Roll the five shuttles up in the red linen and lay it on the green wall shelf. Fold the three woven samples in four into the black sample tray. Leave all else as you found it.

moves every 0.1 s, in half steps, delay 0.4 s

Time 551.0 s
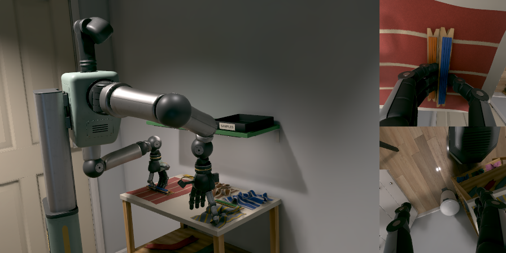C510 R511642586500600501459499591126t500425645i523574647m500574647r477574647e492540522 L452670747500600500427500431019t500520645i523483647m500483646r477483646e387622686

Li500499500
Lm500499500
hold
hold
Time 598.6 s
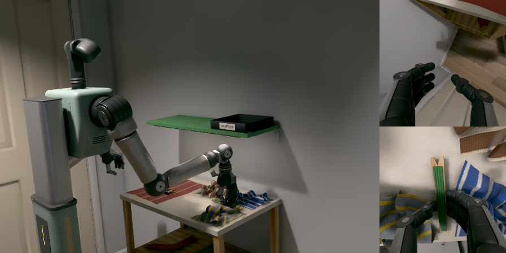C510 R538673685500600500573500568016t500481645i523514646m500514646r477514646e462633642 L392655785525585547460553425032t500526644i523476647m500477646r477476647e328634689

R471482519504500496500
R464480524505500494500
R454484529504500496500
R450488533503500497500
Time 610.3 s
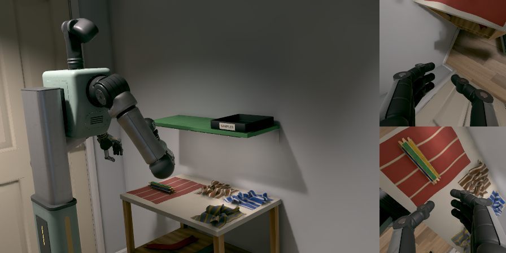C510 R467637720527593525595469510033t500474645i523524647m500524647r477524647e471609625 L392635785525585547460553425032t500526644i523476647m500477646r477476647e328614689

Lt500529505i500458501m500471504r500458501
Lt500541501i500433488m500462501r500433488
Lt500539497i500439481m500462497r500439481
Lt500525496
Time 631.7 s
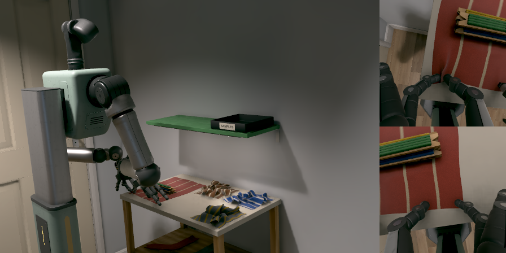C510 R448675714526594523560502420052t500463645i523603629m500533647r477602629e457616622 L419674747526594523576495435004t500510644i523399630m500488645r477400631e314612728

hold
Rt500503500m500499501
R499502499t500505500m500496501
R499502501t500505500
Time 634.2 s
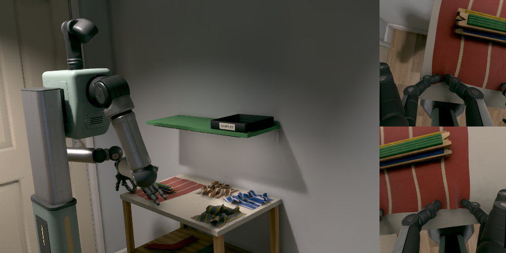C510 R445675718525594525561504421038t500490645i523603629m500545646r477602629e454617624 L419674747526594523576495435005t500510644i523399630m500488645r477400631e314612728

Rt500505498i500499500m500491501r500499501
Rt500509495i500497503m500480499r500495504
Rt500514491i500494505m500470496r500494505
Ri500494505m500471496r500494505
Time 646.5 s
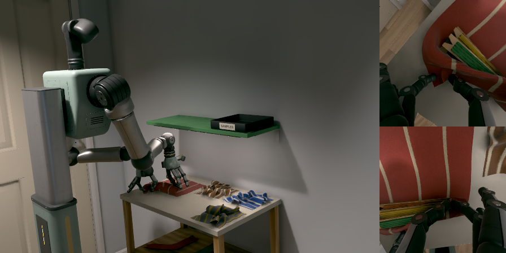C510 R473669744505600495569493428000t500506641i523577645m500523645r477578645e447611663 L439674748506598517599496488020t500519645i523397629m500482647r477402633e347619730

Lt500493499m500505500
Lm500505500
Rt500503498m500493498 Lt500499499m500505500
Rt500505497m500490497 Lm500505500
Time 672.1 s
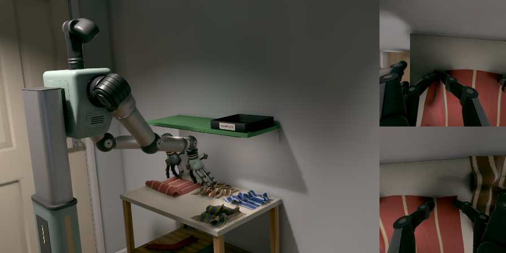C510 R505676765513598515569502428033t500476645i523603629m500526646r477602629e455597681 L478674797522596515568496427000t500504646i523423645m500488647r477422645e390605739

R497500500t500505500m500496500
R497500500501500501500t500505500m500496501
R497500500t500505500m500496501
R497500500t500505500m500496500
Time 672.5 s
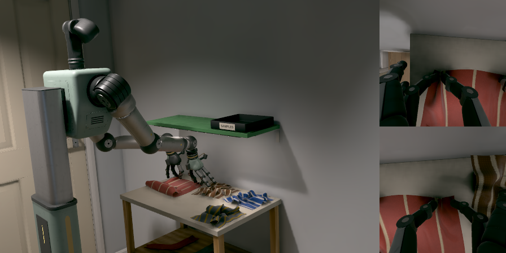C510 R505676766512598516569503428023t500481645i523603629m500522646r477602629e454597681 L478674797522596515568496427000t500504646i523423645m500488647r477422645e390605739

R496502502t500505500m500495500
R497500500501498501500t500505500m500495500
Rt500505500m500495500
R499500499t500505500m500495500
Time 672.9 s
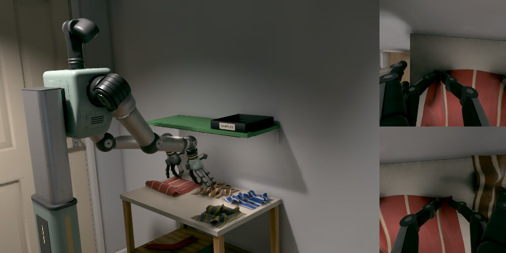C510 R504676766512598516569504428014t500487645i523603629m500518647r477602629e454597681 L478674797522596515568496427000t500504646i523423645m500488647r477422645e390605739

Rt500505500m500495500
Rt500506500m500495500
Rm500495500
Rm500494500
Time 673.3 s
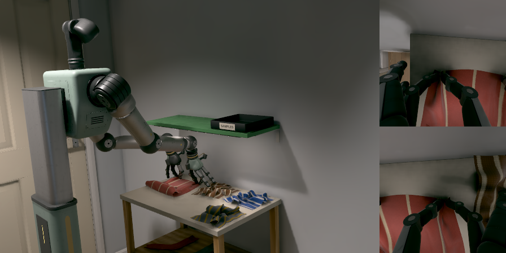C510 R504676767511598517570505428003t500492645i523603629m500513646r477602629e454597681 L478674797522596515568496427000t500504646i523423645m500488647r477422645e390605739

Rm500494499
Rm500493499
Rm500492499 L496502499
R498496496500502497500t500511495i500498502m500486493r500498502 L497496497
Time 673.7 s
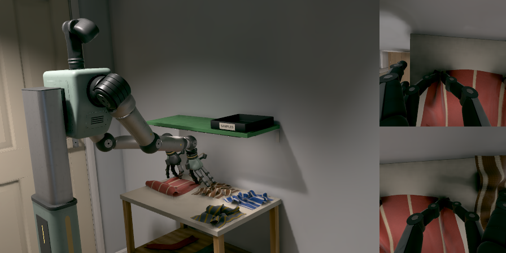C510 R504676767511598517570505429000t500495646i523603629m500508648r477602629e454597681 L478674797522596515568496427000t500504646i523423645m500488647r477422645e390605739

R497490497503502494500t500518490i500494505m500474485r500495505 L498488496
R496480499505500491500t500524485m500466477r500494505 L500478494503500500500
R491474495508500488500t500518490i500494505m500473485r500494505 L497472492504500498500t500482490i500501500m500526487r500501501
R488470489509500487500t500515492i500494505m500477487r500494505 L490470488508500494500t500488494m500517493r500502501
R485470486509500487500t500517491i500494505m500474485r500494505 L485470486511500491500r500501500e460524493
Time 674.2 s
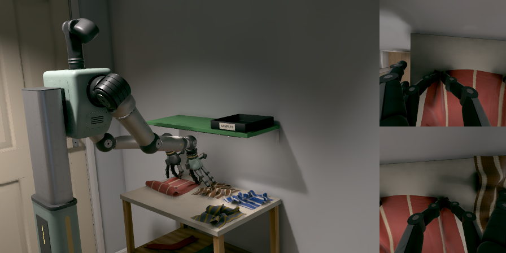C510 R504675767512598517569504428000t500495646i523602630m500507648r477602630e453598680 L478674797522597515568496427000t500504646i523423645m500488647r477422645e390606739

R482472484511500488500t500519490i500493505m500471483r500493505 L482474484511498491500i500499500e454524493
R478476482510500490500t500498499i500499500m500496498r500499501 L481476482511498491500t500487494m500519492e456522489
R478478480508502488500i500505496r500505496 L478480480511500491500m500517493r500499500e457518487
R480482481507502490500r500508494 L479482478510500493500
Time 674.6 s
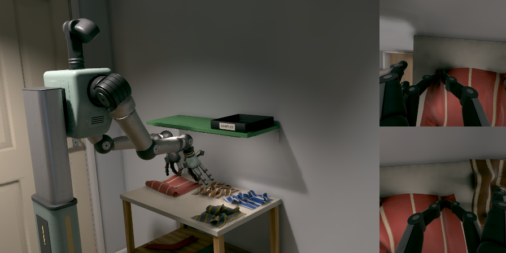C510 R503670766521595523570502428000t500496645i523595636m500508648r477595636e450605672 L477668795525595519568497427000t500505646i523424645m500487647r477423646e384610737

R487490488504500496500t500508496i500500499m500485493r500504497 L487488485507500496500
R494496495501500499500i500493504r500494504
Rt500504498m500493497r500493505
Rt500503499i500495503m500494498r500497502
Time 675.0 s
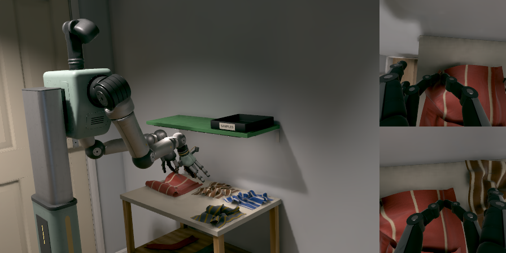C510 R498665762529591529569501428000t500493645i523593637m500508648r477594637e447611662 L473663792531591527568499427000t500505646i523422645m500487647r477422645e373614734

Rt500502499i500500501
Ri500503498m500494497
Ri500505497m500495497r500502498
Ri500505497r500502498
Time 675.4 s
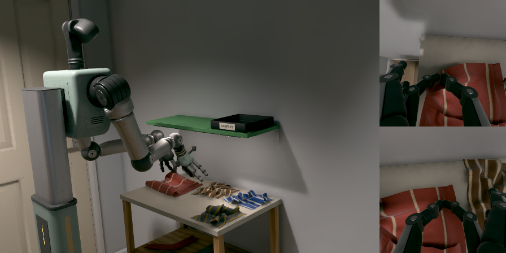C510 R497664761530590530569501428000t500493645i523589639m500507647r477591638e447611661 L472662791532590529568500427000t500505646i523422645m500487647r477422645e372615734

Rt500503498i500503498m500494497
Ri500499500r500499500
R500498500t500500499i500499500m500497498r500501500
R503498503499500501500t500488500i500504497m500509500r500504497
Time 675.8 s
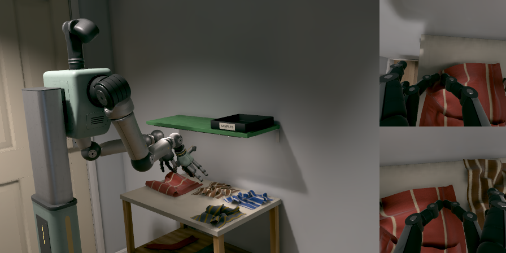C510 R497664761530590530569501428000t500493645i523592637m500507647r477593637e447611661 L472662791532590529568499427000t500505646i523422645m500487647r477422645e372615734

R506498505497500503500t500480500i500508494m500523500r500508494
R506500508496500504500t500474500i500509493m500526500r500508494
R507502510495500506500
R507502510493498507500m500509500
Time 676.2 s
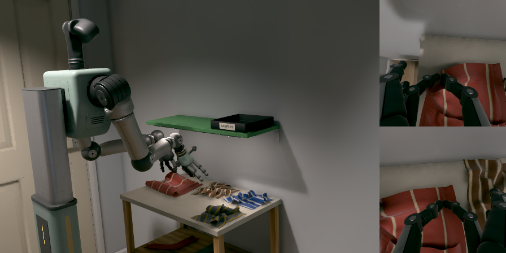C510 R498664762530591530569501428000t500491645i523594636m500508647r477595635e447611662 L472662791532590529568500427000t500505646i523422645m500487647r477422645e372615734

R507502510495500509500m500503500
R506506508495500509500
R506506508493500507500r500502498
R507508507493500507500t500501500m500499500
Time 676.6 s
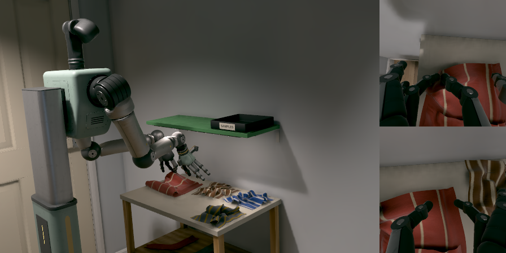C510 R499665764526593526569501428047t500467645i523602630m500532647r477602630e448608668 L472662791532590529568499427000t500505646i523422645m500487647r477422645e372615734

R506508508495500506500t500501500
R504512507496500504500
R503516506496500504500
R503516506496500504500
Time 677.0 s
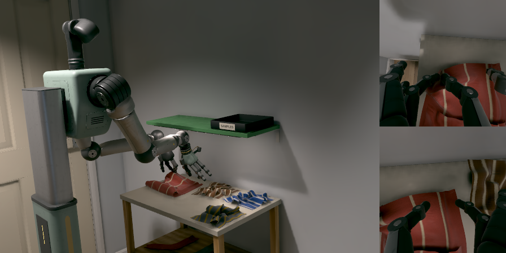C510 R501667766520596521569502428050t500465645i523602629m500533647r477601631e450604674 L472662791532590529568499427000t500505646i523422645m500487647r477422645e372615734

R503518503496500504500
R503520500497500503500
R501518499497500503500
R499514499
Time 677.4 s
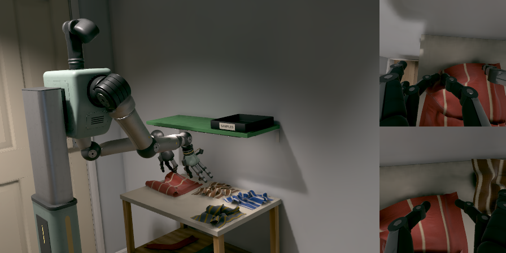C510 R502670768516597518569502428049t500466645i523602629m500532647r477601631e452600679 L472662791532590529568499427000t500505646i523422645m500487647r477422645e372615734

R497510497
R497506497
hold
R500500497
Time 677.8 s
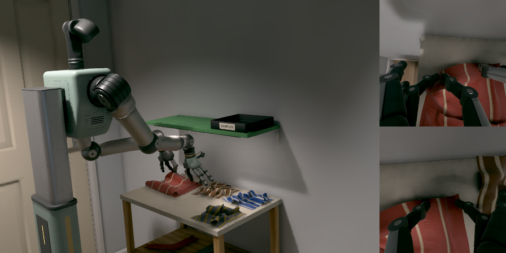C510 R502675768514598516569502428049t500466645i523602629m500532647r477601631e453597682 L472662791532590529568499427000t500505646i523422645m500487647r477422645e372615734

hold
hold
Rt500502500m500498500r500502498
Rt500505500m500495500
hold
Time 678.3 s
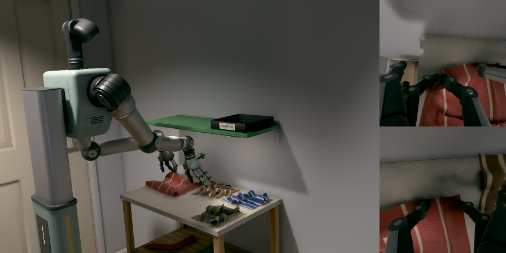C510 R502676768514598516569502428048t500466645i523602629m500532647r477601631e453597682 L472662791532590529568499427000t500505646i523422645m500487647r477422645e372615734

Rt500505500m500495500r500502498
Rt500505500m500495500
Rt500505500m500495500
Rt500505500m500495500
Rt500505500m500495500
Rt500505500m500495500
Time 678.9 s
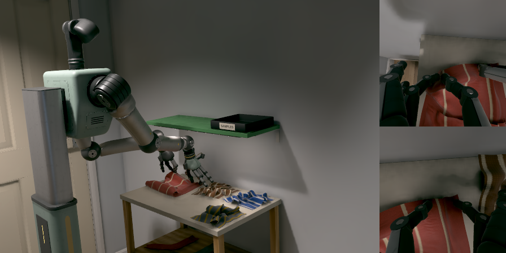C510 R502676768514598516569502428039t500471645i523602629m500528647r477600631e453597682 L472662791532590529568499427000t500505646i523422645m500487647r477422645e372615734

Rt500505500m500495500
Rt500505500m500495500
Rt500505500m500495500
Rt500505500m500495500
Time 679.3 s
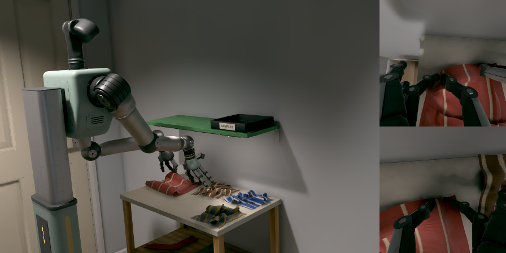C510 R502676768514598516569502428028t500477645i523602629m500523646r477600631e453597682 L472662791532590529568499427000t500505646i523422645m500487647r477422645e372615734

Rt500505500m500495500
R500500497501500501500t500505500m500495500
Rt500505500m500495500
Rt500505500m500495500
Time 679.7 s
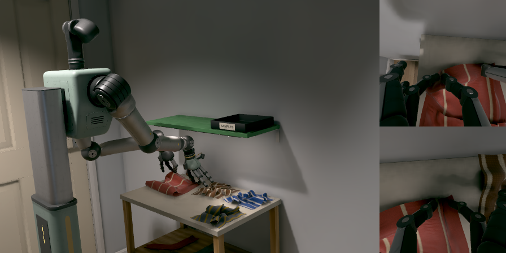C510 R502676768514598516569502428018t500482645i523602629m500517646r477600631e453597682 L472662791532590529568499427000t500505646i523422645m500487647r477422645e372615734

Rt500505500m500495500
Rt500505500m500495500
Rt500505500m500495500
Rt500505500m500495500
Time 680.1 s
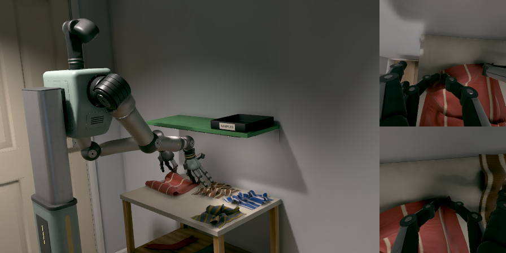C510 R502676768513598516569503428008t500487645i523602629m500512646r477600631e453597682 L472662791532590529568499427000t500505646i523422645m500487647r477422645e372615734

Rt500506500m500495500
Rt500506500m500495500
Rt500506499m500494499
Rt500506497m500491496r500502498
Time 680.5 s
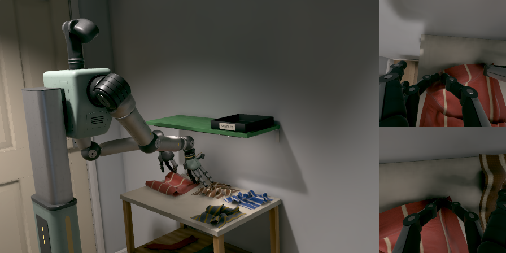C510 R502676769513598516569503428000t500491645i523602629m500507647r477600631e453597682 L472662791532590529568499427000t500505646i523422645m500487647r477422645e372615734

Rt500514493i500495504m500479489r500499500
Rt500521488i500494505m500469480r500496503
Rt500523487i500494505m500467478r500494504
Ri500494505r500495503
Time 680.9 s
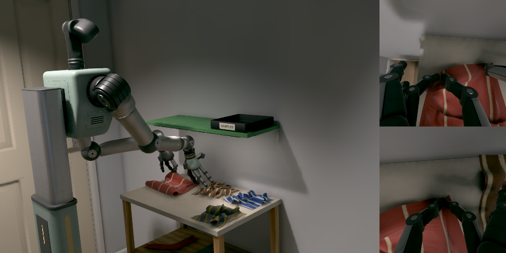C510 R502676768513598517569503428000t500493646i523602629m500506648r477600631e453597682 L472662791532590529568499427000t500505646i523422645m500487647r477422645e372615734

Ri500494505r500497502
Ri500493505
Ri500493504r500501499
Ri500496503
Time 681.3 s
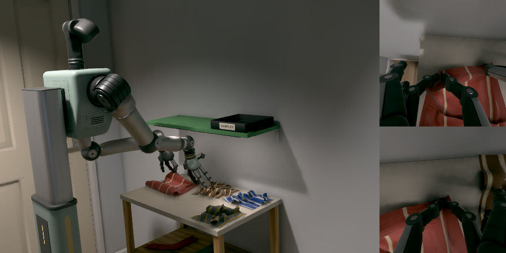C510 R502676768513598516569503428000t500494645i523596635m500505647r477590639e453597682 L472662791532590529568499427000t500505646i523422645m500487647r477422645e372615734

R498500496i500495503
R498496496i500495503
R498492496i500498501
R497484494t500520489i500498501m500469481 L499498499
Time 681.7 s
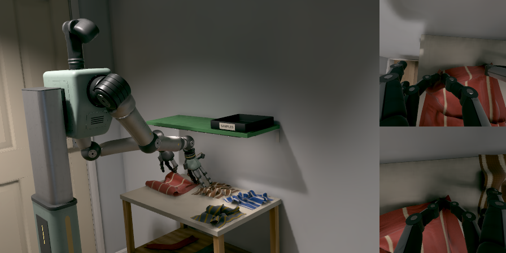C510 R502676768513598516569503428000t500494645i523588640m500505647r477586642e453597682 L472662791532590529568499427000t500505646i523422645m500487647r477422645e372615734

R496480496t500514493i500498501m500477488r500504498
R497484497t500511495m500482491
R498488496t500513494i500498501m500479489
R498490496t500515492m500476486
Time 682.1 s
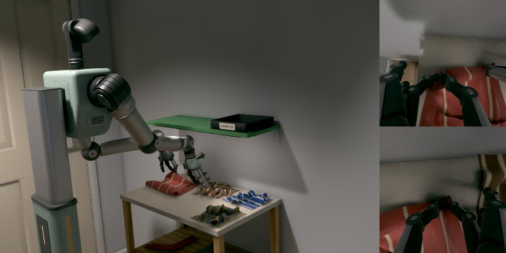C510 R502674768513598516569503428000t500494645i523585642m500505647r477584643e452598681 L472662791532590529568499427000t500505646i523422645m500487647r477422645e372615734

Rt500517491m500473484
Rt500501500i500506496m500498499r500506496
R500496497t500501499i500512493m500497498r500509493
Rt500502499i500514491m500496498r500510492
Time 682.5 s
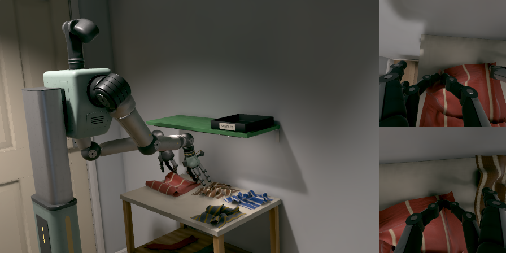C510 R501672768513598516569503428000t500494645i523582643m500506648r477588641e452599681 L472662791532590529568499427000t500505646i523422645m500487647r477422645e372615734

Rt500503498m500493497r500507494
Rt500504498i500504496m500493497r500504496
Rt500502499i500503497m500495498r500505496
Rt500502499i500503497r500505496
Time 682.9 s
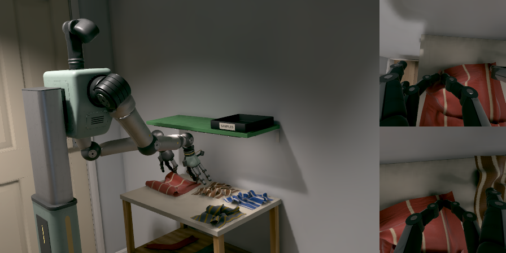C510 R501671768513598516569503428000t500493646i523593637m500507648r477593637e452599680 L472662791532590529568499427000t500505646i523422645m500487647r477422645e372615734

Ri500505496
hold
hold
hold
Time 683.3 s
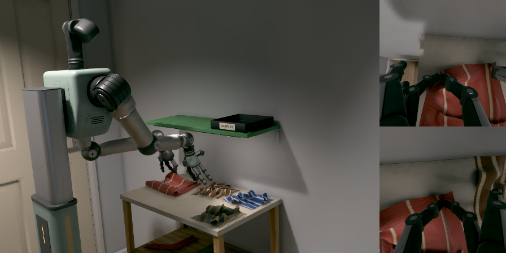C510 R501671768513598516569503428000t500493645i523594636m500507648r477596635e452599680 L472662791532590529568499427000t500505646i523422645m500487647r477422645e372615734

Rr500502498
hold
hold
hold
Rt500502498
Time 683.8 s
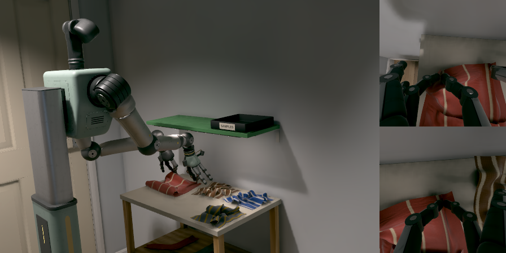C510 R501671768513598516569503428000t500493645i523599632m500507648r477596635e452599680 L472662791532590529568499427000t500505646i523422645m500487647r477422645e372615734

hold
Rm500495497
Rt500503499i500499501m500494497r500502498
Rr500503497
R499498499503500500500t500499499i500500499m500499498r500504497
R500500497504498501500t500492500i500502498m500508500r500508494
R498502496504498504500t500487500i500504496m500513500r500506494e507502496
R501504496504498504500t500488500i500504497e510500495
R501510496r500504496e508498500
R498512496i500504496r500504496e509496503
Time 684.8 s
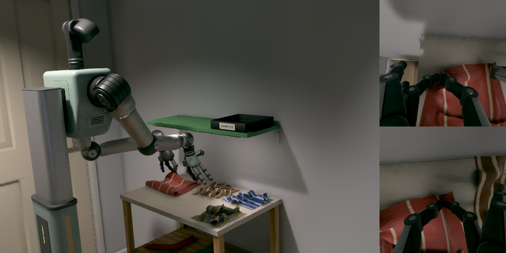C510 R501672768513598517569504428000t500492645i523597634m500507647r477596635e451599680 L472662791532590529568499427000t500505646i523422645m500487647r477422645e372615734

R499510499t500499500i500503497m500501500r500507494e507496504
R499508499r500504496
R499506499r500504496
R499504499t500501500m500499499
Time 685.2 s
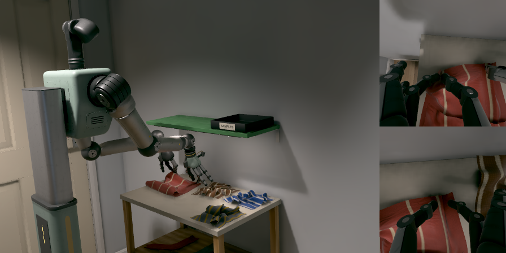C510 R501674768511597520570507429021t500480645i523600632m500519647r477598633e453600679 L472662791532590529568500427000t500505646i523422645m500487647r477422645e372615734

Rr500502498
Rt500502500m500495499r500503497
Rt500505499i500496503m500491498r500501499
Rt500508497i500494505m500486495r500498502
